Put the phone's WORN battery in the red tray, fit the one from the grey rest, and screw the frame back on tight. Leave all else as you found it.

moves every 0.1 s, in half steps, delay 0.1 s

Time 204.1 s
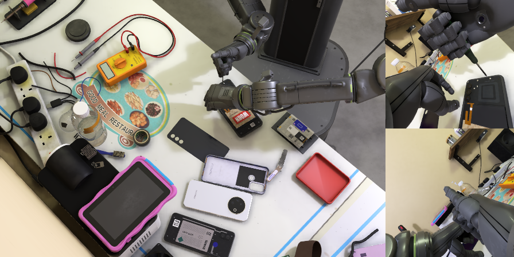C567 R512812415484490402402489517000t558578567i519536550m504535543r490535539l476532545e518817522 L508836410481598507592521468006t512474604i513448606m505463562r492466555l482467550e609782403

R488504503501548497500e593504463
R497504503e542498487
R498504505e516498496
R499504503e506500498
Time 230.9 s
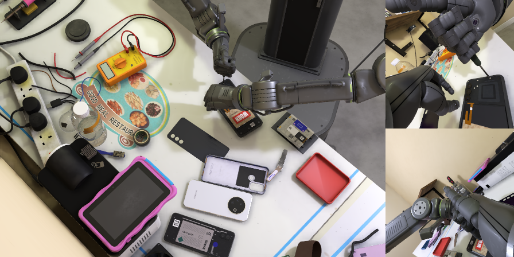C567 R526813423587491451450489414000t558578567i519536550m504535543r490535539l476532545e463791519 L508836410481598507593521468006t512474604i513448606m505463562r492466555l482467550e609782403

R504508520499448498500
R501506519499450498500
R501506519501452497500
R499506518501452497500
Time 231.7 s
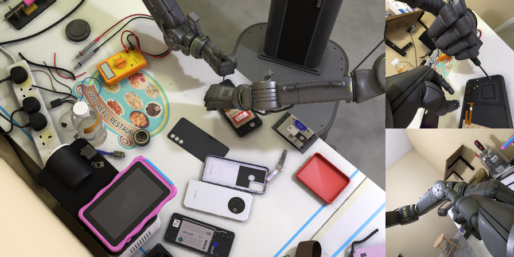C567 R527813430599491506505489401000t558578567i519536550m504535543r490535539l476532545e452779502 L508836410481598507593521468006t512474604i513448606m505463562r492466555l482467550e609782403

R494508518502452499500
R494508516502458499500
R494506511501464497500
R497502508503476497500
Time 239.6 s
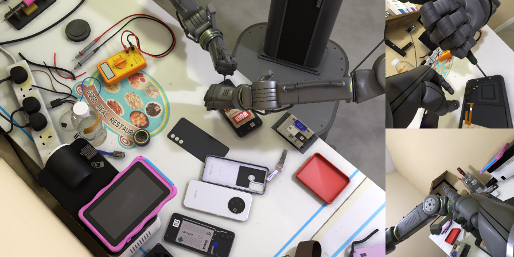C567 R526810422583489445444487418000t558578567i519536550m504535543r490535539l476532545e465793520 L508836410481598507593521468006t512474604i513448606m505463562r492466555l482467550e609782403

R466508471506632500500e717626578
R460508478506634498500
R458508483506634498500
R457506490504634498500
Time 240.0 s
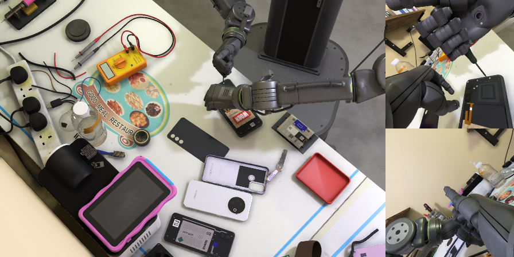C567 R518811415522489403403488480000t558578567i519536550m504535543r490535539l476532545e501812529 L508836410481598507592521468006t512474604i513448606m505463562r492466555l482467550e609782403

R460506497503626497500
R475504502501588497500
R488504503501548497500
R497504503
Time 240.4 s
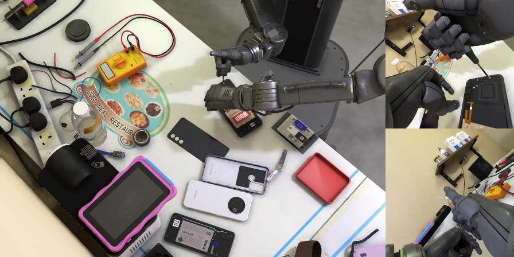C567 R511812415466490406407489535000t558578567i519536550m504535543r490535539l476532545e528817518 L508836410480598507592521468006t512474604i513448606m505463562r492466555l482467550e609782403

hold
R499504503
hold
hold
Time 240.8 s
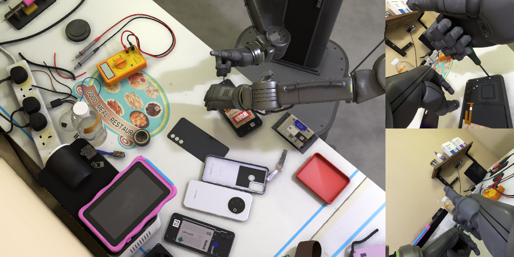C567 R510813415464491407408489537000t558578567i519536550m504535543r490535539l476532545e529817517 L508836410480598507592521468006t512474604i513448606m505463562r492466555l482467550e609782403

R501502502
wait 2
R501502502
R501504502
R501506502
R501506502498498501500
R505506502498490501500
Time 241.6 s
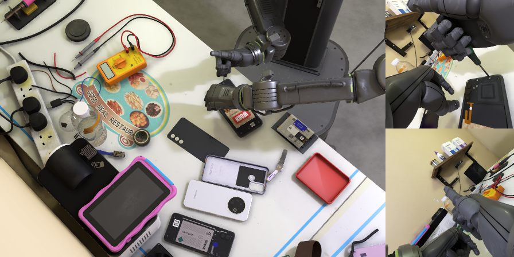C567 R510813415464491407408489537000t558578567i519536550m504535543r490535539l476532545e529817517 L508836410480598507592521468006t512474604i513448606m505463562r492466555l482467550e609782403

R507506501498480501500
R512506502498470501500e450498525
R514506503497462499500
R517506504497452499500
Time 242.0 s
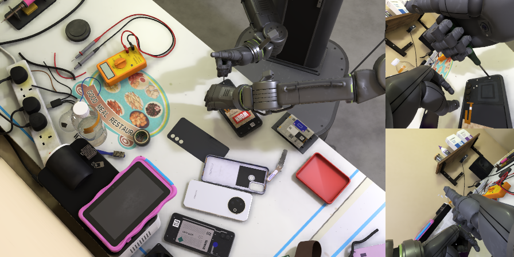C567 R512813415478492403403489523000t558578567i519536550m504535543r490535539l476532545e522817521 L508836410480598507592521468006t512474604i513448606m505463562r492466555l482467550e609782403

R519506505497444499500
R523506508497434499500
R526506511497426499500
R526506515497420499500
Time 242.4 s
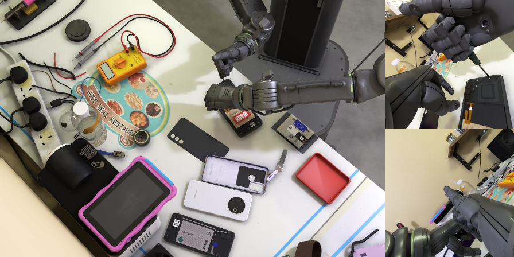C567 R517813415514492401401489487000t558578567i519536550m504535543r490535539l476532545e506813528 L508836410480598507592521468006t512474604i513448606m505463562r492466555l482467550e609782403

R527506517497418499500
R526506520497416499500
R524506520497416499500
R519506525499418498500
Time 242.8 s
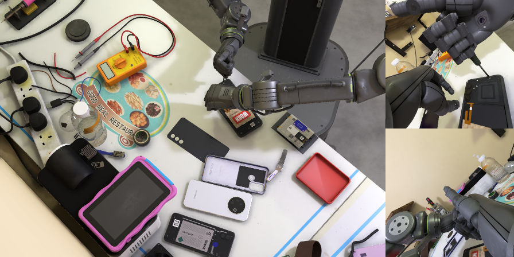C567 R523813418558491419419489443000t558578567i519536550m504535543r490535539l476532545e482804528 L508836410480598507592521468006t512474604i513448606m505463562r492466555l482467550e609782403

R515506524499420498500
R512506523499426498500
R509508522501434497500
R507506521501442497500
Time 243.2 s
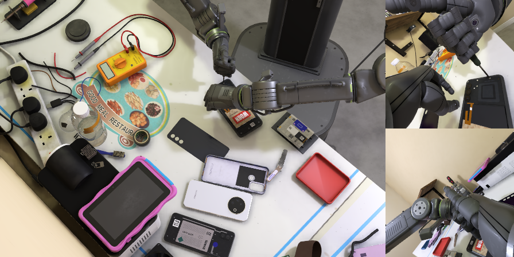C567 R526813423587491451450489414000t558578567i519536550m504535543r490535539l476532545e463791519 L508836410481598507593521468006t512474604i513448606m505463562r492466555l482467550e609782403

R504506520499448498500
R501506519499450498500
R501506519499452498500
R499506518501452497500
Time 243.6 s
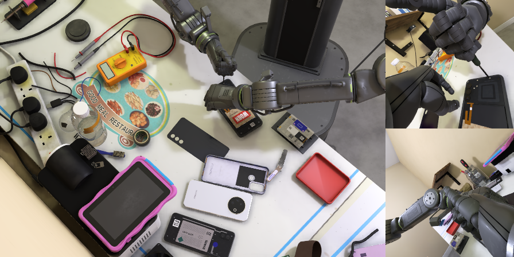C567 R527813427597492478477489403000t558578567i519536550m504535543r490535539l476532545e455783510 L508836410481598507593521468006t512474604i513448606m505463562r492466555l482467550e609782403

R499506518501452497500
R497506519501452497500
R497508519501452497500
R496508517501452497500
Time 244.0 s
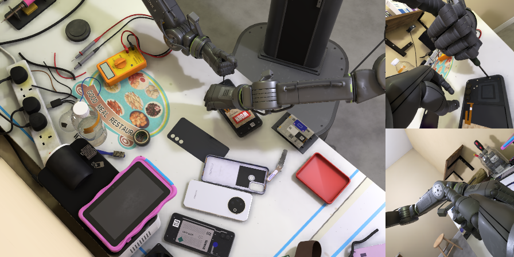C567 R527813430599491505504489401000t558578567i519536550m504535543r490535539l476532545e452779502 L508836410481598507593521468006t512474604i513448606m505463562r492466555l482467550e609782403

R496508517502452499500
R494508516502456499500
R495506513502464499500
R497502508501476497500
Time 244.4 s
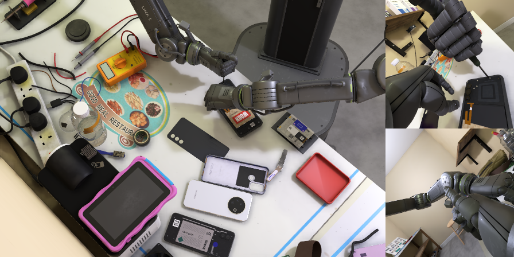C567 R526813434595492530529489405000t558578567i519536550m504535543r490535539l476532545e452777494 L508836410480598507592521468006t512474604i513448606m505463562r492466555l482467550e609782403

R498498505
R499494503
R501492502
R503492501
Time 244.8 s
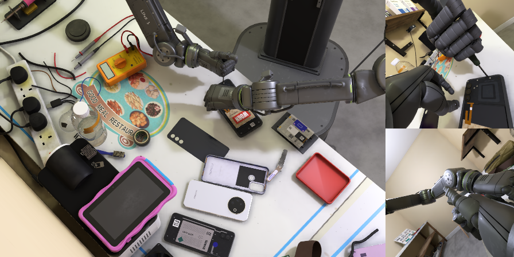C567 R525813434593491535534489407000t558578567i519536550m504535543r490535539l476532545e452777493 L508837410481598507593521468006t512474604i513448606m505463562r492466555l482467550e609782403

hold
hold
hold
hold
R507496486500542500500
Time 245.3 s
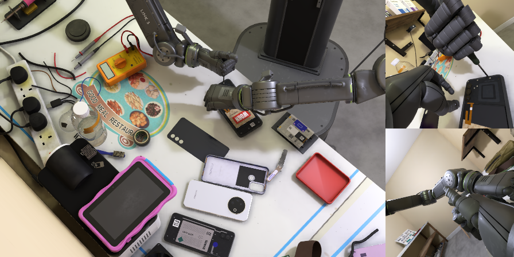C567 R526812434593491535534489407000t558578567i519536550m504535543r490535539l476532545e452776493 L508836410481598507593521468006t512474604i513448606m505463562r492466555l482467550e609782403

R513492473499586498500
R511494463499618498500
R504498464502626499500e550570624
R497502462504628500500
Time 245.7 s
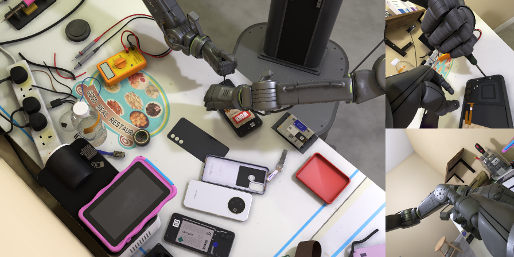C567 R527810426597489479478487403000t558578567i519536550m504535543r490535539l476532545e455783509 L508836410481598507592521468006t512474604i513448606m505463562r492466555l482467550e609782403

R489504463506628500500
R477506466506630500500e684632612
R467508473506632500500e713624578
R460508478506634500500
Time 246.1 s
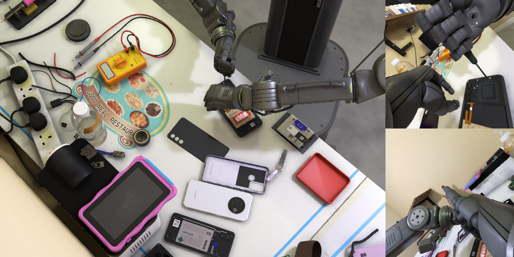C567 R523810418557488419418488444000t558578567i519536550m504535543r490535539l476532545e481804528 L508836410481598507593521468006t512474604i513448606m505463562r492466555l482467550e609782403

R456508484506634498500
R457506490504634498500
R460506497504626498500
R475504502502590499500
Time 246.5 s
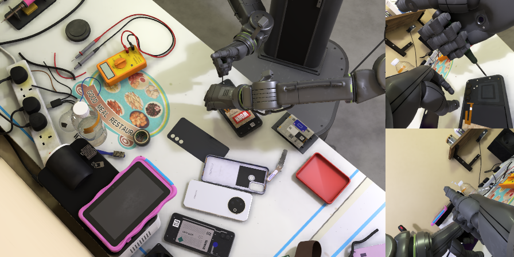C567 R512812415484490402402489517000t558578567i519536550m504535543r490535539l476532545e519816523 L508836410480598507592521468006t512474604i513448606m505463562r492466555l482467550e609782403

R488504503e580506458
R497504503e541500485
R499504503e527498497
R499504503
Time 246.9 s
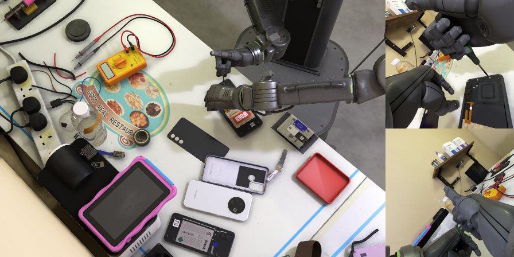C567 R510813415464490407408489537000t558578567i519536550m504535543r490535539l476532545e530817518 L508836410480598507592521468006t512474604i513448606m505463562r492466555l482467550e609782403

R501504502
hold
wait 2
R501504502
R502506504
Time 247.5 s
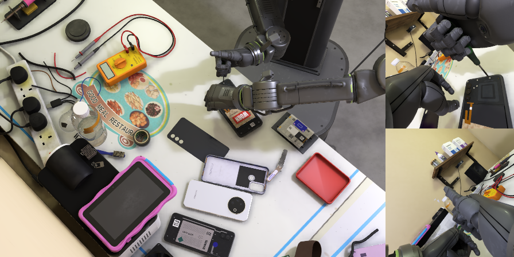C567 R510813415464491407408489537000t558578567i519536550m504535543r490535539l476532545e531817518 L508836410480598507592521468006t512474604i513448606m505463562r492466555l482467550e609782403

hold
R505506502499492498500
R507506501497482499500
R512506502497470499500
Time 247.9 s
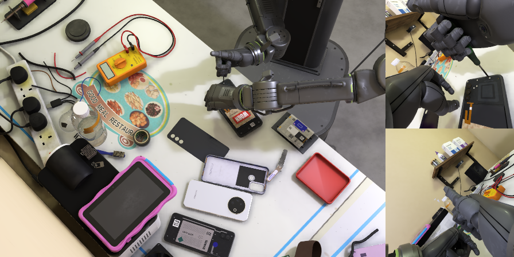C567 R511813415466492406407489535000t558578567i519536550m504535543r490535539l476532545e529817519 L508836410480598507592521468006t512474604i513448606m505463562r492466555l482467550e609782403

R514506503497460499500
R519506505497452499500e413492536
R522506506497444499500
R523506508497434499500
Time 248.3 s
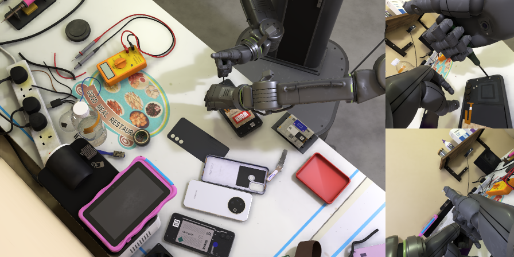C567 R514813415489491401401489512000t558578567i519536550m504535543r490535539l476532545e517816525 L508836410480598507592521468006t512474604i513448606m505463562r492466555l482467550e609782403

R524506510497428499500
R526506515497422499500
R527506517497418499500
R526506520499416498500
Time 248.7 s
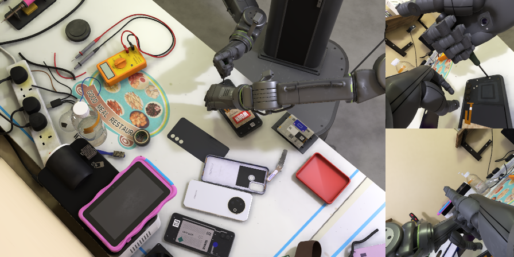C567 R519813416531491405405489470000t558578567i519536550m504535543r490535539l476532545e495810530 L508836410480598507592521468006t512474604i513448606m505463562r492466555l482467550e609782403

R522506521499416498500
R519506525499418498500
R517506525499420498500
R513506525501426497500
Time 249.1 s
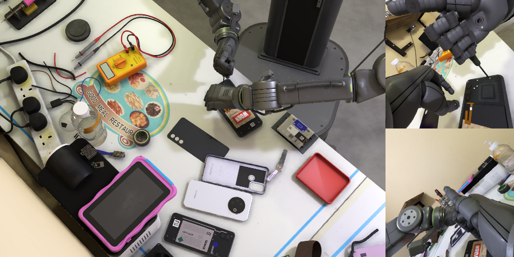C567 R525813420571491431430488430000t558578567i519536550m504535543r490535539l476532545e471797525 L508836410480598507593521468006t512474604i513448606m505463562r492466555l482467550e609782403

R507506523502434499500
R504506520501442497500
R503506518501448497500
R501506519501450497500
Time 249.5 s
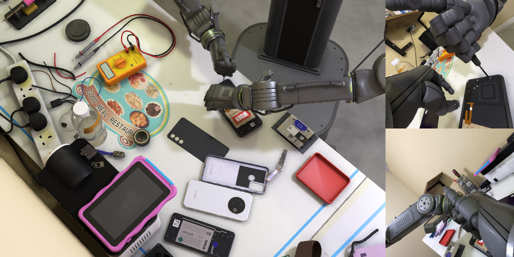C567 R527813424592491462461488409000t558578567i519536550m504535543r490535539l476532545e458787514 L508836410481598507593521468006t512474604i513448606m505463562r492466555l482467550e609782403

R500506520501452497500
R500506520501452497500
R499506518501452497500
R497506519501452497500
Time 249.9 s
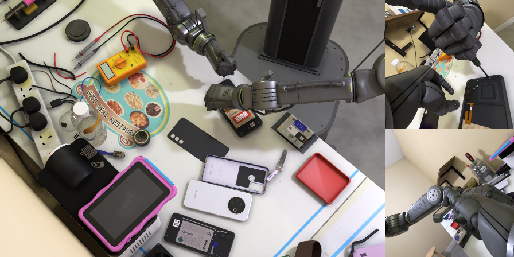C567 R527813428599491489488489401000t558578567i519536550m504535543r490535539l476532545e453781506 L508836410481598507593521468006t512474604i513448606m505463562r492466555l482467550e609782403

R494506518502452499500
R494508518502452499500
R494506516502454499500
R494508516502458499500
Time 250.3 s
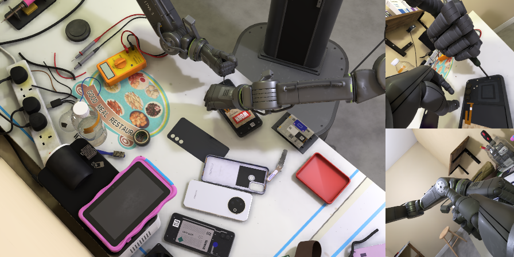C567 R527813432598492516515489402000t558578567i519536550m504535543r490535539l476532545e452778498 L508836410481598507593521468006t512474604i513448606m505463562r492466555l482467550e609782403

R493506514501464497500
R495502509501476497500l500501498
R498498505
R501494502
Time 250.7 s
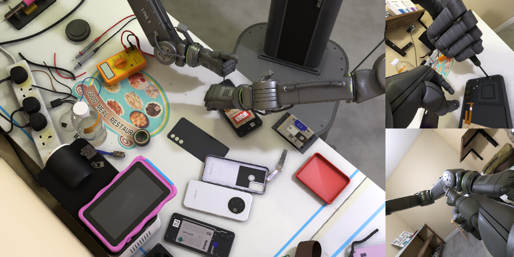C567 R526813434594492534533489406000t558578567i519536550m504535543r490535539l476532545e452777493 L508836410480598507592521468006t512474604i513448606m505463562r492466555l482467550e609782403

R501492502
hold
hold
hold
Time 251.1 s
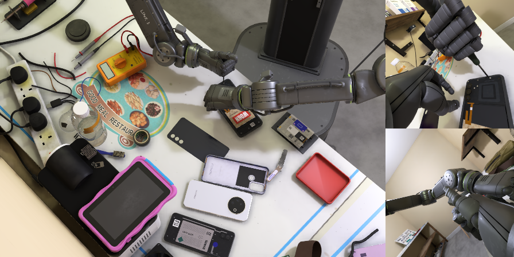C567 R526812434593491535534489407000t558578567i519536550m504535543r490535539l476532545e452777493 L508836410481598507593521468006t512474604i513448606m505463562r492466555l482467550e609782403

R503498501
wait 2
R507496491500536500500
R510494478500572500500
R510494472500598500500
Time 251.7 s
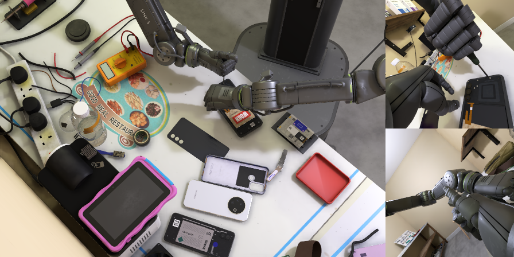C567 R526812433596490525524489404000t558578567i519536550m504535543r490535539l476532545e452777498 L508837410481598507592521468006t512474604i513448606m505463562r492466555l482467550e609782403

R507498469500604500500
R501502467503606501500e555572605
R497504467504608500500e587594609
R489504470504608500500
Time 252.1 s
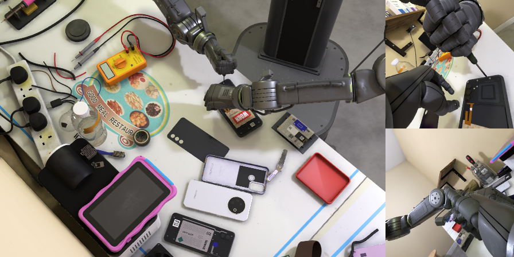C567 R527811425593489466465488407000t558578567i519536550m504535543r490535539l476532545e459788516 L508836410481598507592521468006t512474604i513448606m505463562r492466555l482467550e609782403

R483508475504604500500
R483510485504576500500
R491510493
R497508497
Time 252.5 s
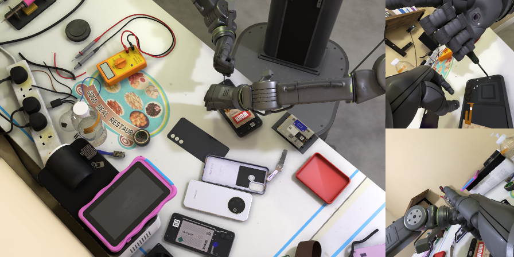C567 R524812419564491423423489437000t558578567i519536550m504535543r490535539l476532545e479802528 L508836410480598507592521468006t512474604i513448606m505463562r492466555l482467550e609782403

hold
R500504500
R501504502
hold
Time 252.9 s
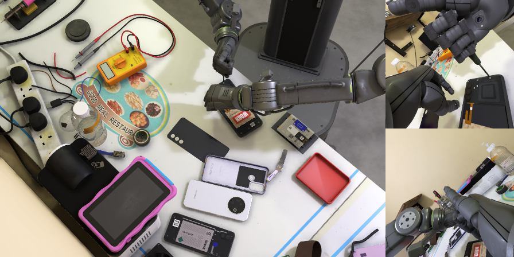C567 R523813419561491421420490440000t558578567i519536550m504535543r490535539l476532545e480803528 L508837410481598507592521468006t512474604i513448606m505463562r492466555l482467550e609782403

hold
hold
hold
R501504502
hold
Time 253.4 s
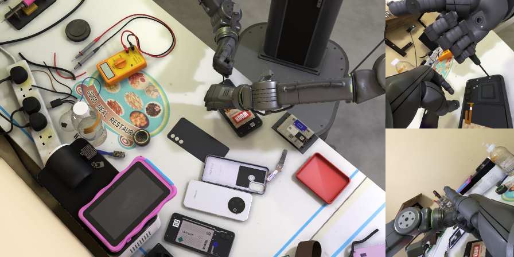C567 R523813419561491421420489440000t558578567i519536550m504535543r490535539l476532545e480803528 L508836410480598507592521468006t512474604i513448606m505463562r492466555l482467550e609782403

R501506502
R502506506499492498500
R505506507499482498500
R508506510497470499500
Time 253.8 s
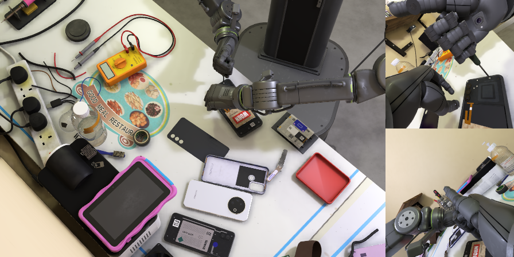C567 R523813419564492423423489437000t558578567i519536550m504535543r490535539l476532545e478802528 L508836410480598507592521468006t512474604i513448606m505463562r492466555l482467550e609782403

R509506511499462498500
R508506514499454498500
R507506517499450498500
R508506518498450496500
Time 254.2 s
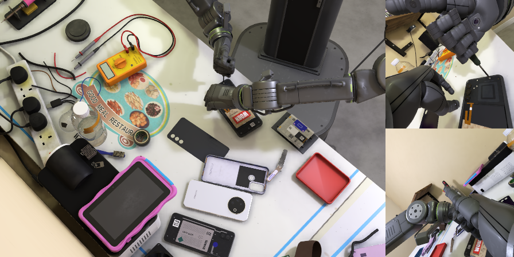C567 R526813421580492441441489420000t558578567i519536550m504535543r490535539l476532545e467794522 L508836410480598507592521468006t512474604i513448606m505463562r492466555l482467550e609782403

R506506519498450496500
R505506517499452498500
R503506518501452497500
R503506516501452497500
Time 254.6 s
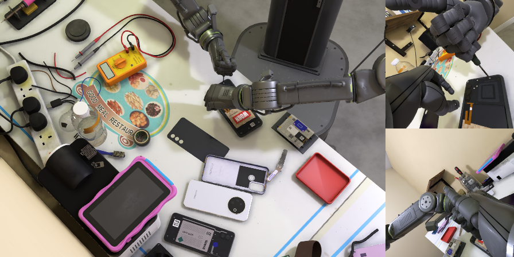C567 R527814425594492466465489407000t558578567i519536550m504535543r490535539l476532545e458786514 L508837410481598507593521468006t512474604i513448606m505463562r492466555l482467550e609782403

R501502517498452496500
R501502517499452498500
R500502520501452497500
R499502518501452497500
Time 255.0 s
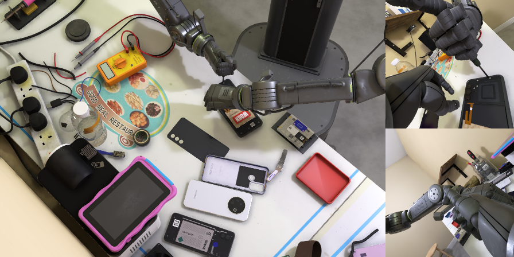C567 R527813429599492492491489401000t558578567i519536550m504535543r490535539l476532545e453780506 L508836410481598507593521468006t512474604i513448606m505463562r492466555l482467550e609782403

R499502518501452497500
R498504516499452498500
R496504517500454500500
R495504515502458499500
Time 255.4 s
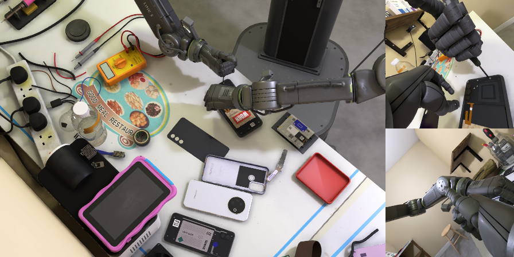C567 R526814432598492519518489402000t558578567i519536550m504535543r490535539l476532545e452778498 L508836410481598507593521468006t512474604i513448606m505463562r492466555l482467550e609782403

R496502512502464499500
R499500507501476497500
R500496504
R502492504
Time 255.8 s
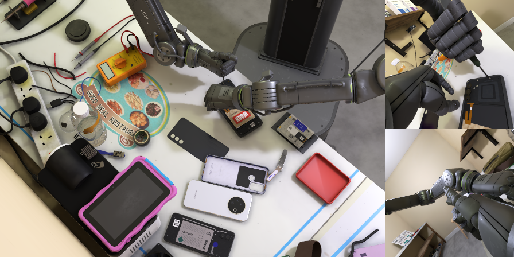C567 R526813434594492534533489406000t558578567i519536550m504535543r490535539l476532545e452777493 L508837410481598507593521468006t512474604i513448606m505463562r492466555l482467550e609782403

R503488503
hold
hold
hold
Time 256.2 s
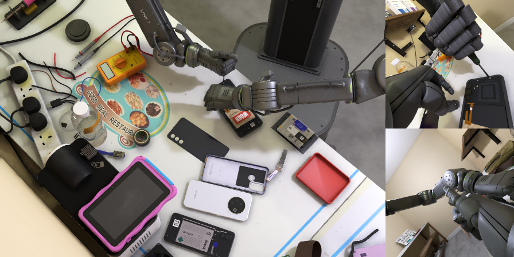C567 R526812434593491535534489407000t558578567i519536550m504535543r490535539l476532545e452777493 L508836410481598507592521468006t512474604i513448606m505463562r492466555l482467550e609782403

hold
R506496489500538500500
R511494476500576500500
R510494468500602500500
R506498467500610500500
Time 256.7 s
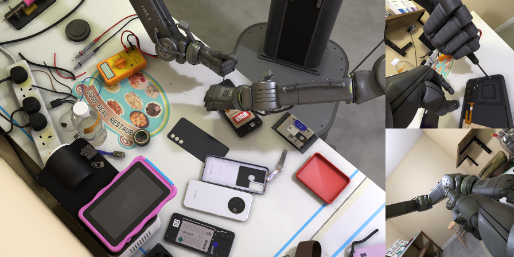C567 R527811430599490510509488401000t558578567i519536550m504535543r490535539l476532545e452779503 L508837410481598507592521468006t512474604i513448606m505463562r492466555l482467550e609782403

R501504467503612501500e564580612
R496508469504608500500
R493510479506576500500
R492510492504542500500
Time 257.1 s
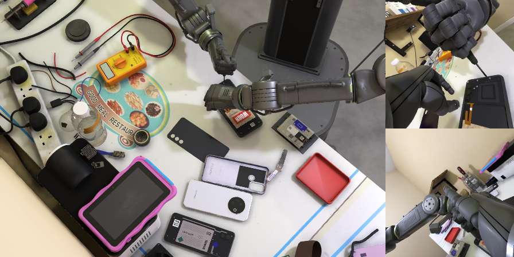C567 R526811422586490450449488415000t558578567i519536550m504535543r490535539l476532545e464792520 L508836410481598507593521468006t512474604i513448606m505463562r492466555l482467550e609782403

R497508497
R500506500
R502504499
R503504501
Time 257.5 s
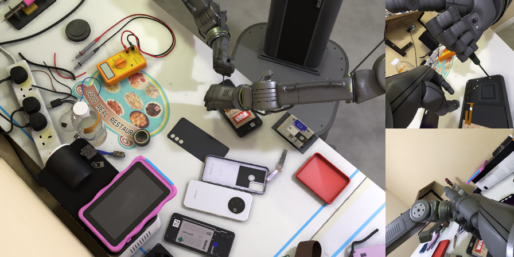C567 R525813421579490440439489421000t558578567i519536550m504535543r490535539l476532545e467795522 L508837410481598507593521468006t512474604i513448606m505463562r492466555l482467550e609782403

hold
hold
hold
R501504502
R502506504
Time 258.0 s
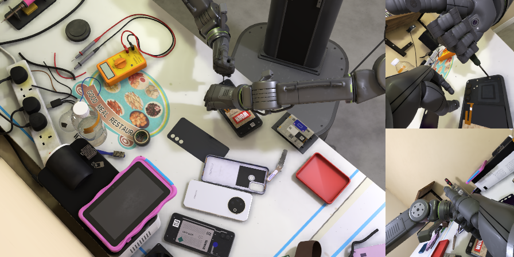C567 R525813421579491440439489421000t558578567i519536550m504535543r490535539l476532545e467795522 L508836410481598507592521468006t512474604i513448606m505463562r492466555l482467550e609782403

R502506506500492500500
R506504508500480500500
R506502510499468498500
R505502513499460498500
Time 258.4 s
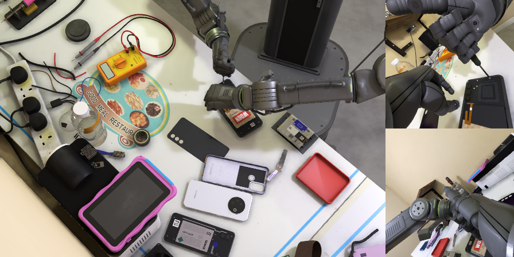C567 R526814422583491445444488418000t558578567i519536550m504535543r490535539l476532545e464792520 L508836410480598507592521468006t512474604i513448606m505463562r492466555l482467550e609782403

R504502516499456498500
R503504518502454499500
R503502518502452499500
R503502518501452497500
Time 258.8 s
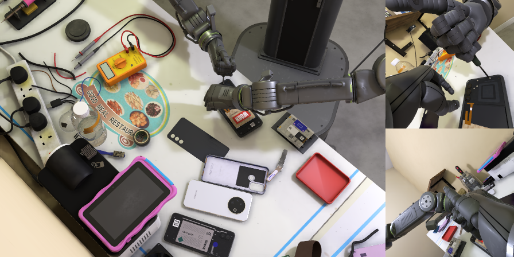C567 R527813425594491467467489406000t558578567i519536550m504535543r490535539l476532545e456785512 L508837410481598507593521468006t512474604i513448606m505463562r492466555l482467550e609782403

R501502519499452498500
R501502519499452498500
R499504518500450500500
R498504516502450499500
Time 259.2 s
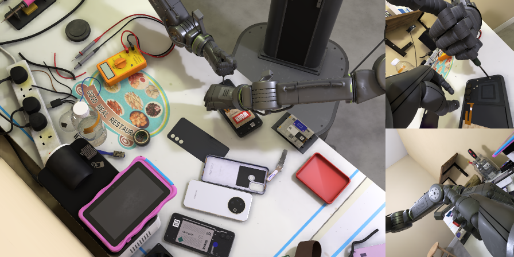C567 R527813429599491494493488401000t558578567i519536550m504535543r490535539l476532545e453780504 L508836410481598507593521468006t512474604i513448606m505463562r492466555l482467550e609782403

R496504517502450499500
R496502517502452499500
R495504515502456499500
R496502512501464497500
